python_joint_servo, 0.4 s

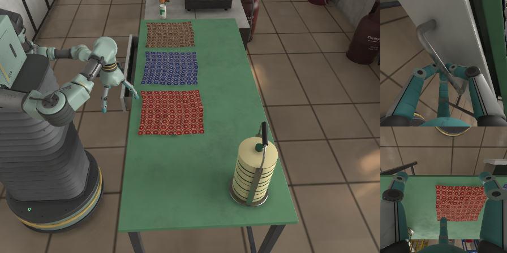R joints 89 24 -75 92 -138 131 139, 524 -103 1001, 0 0 -100, 50 87 0, 142, tips 0 -82 147, 71 41 146, -71 41 147. L joints -20 33 14 103 -148 39 -18, 439 463 707, 82 0 -57, 57 0 82, 0, tips 0 11 146, 5 -3 145, -5 -3 145. Torso joints 345. Base. Camera 771 -1046 1847, 4 67 -74, 100 -5 1
right.servo_j([1.557, 0.427, -1.316, 1.599, -2.411, 2.287, 2.426])
right.gripper.move(0.142)
right.move_thumb(0.000, -0.082, 0.147)
right.move_index(0.071, 0.041, 0.146)
right.move_middle(-0.071, 0.041, 0.147)
left.servo_j([-0.347, 0.581, 0.244, 1.798, -2.587, 0.676, -0.310])
left.gripper.move(0.000)
left.move_thumb(0.000, 0.011, 0.146)
left.move_index(0.005, -0.003, 0.145)
left.move_middle(-0.005, -0.003, 0.145)
torso.move(0.345)
base.move(0.000, 0.000, 0.000)

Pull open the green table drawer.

right.servo_j([1.557, 0.429, -1.315, 1.603, -2.411, 2.288, 2.428])
right.move_index(0.070, 0.040, 0.147)
right.move_middle(-0.071, 0.041, 0.146)
left.servo_j([-0.515, 0.567, 0.318, 1.893, -2.531, 0.618, -0.321])
left.gripper.move(0.030)
left.move_thumb(0.000, -0.014, 0.130)
left.move_index(-0.024, 0.014, 0.117)
left.move_middle(0.024, 0.014, 0.117)
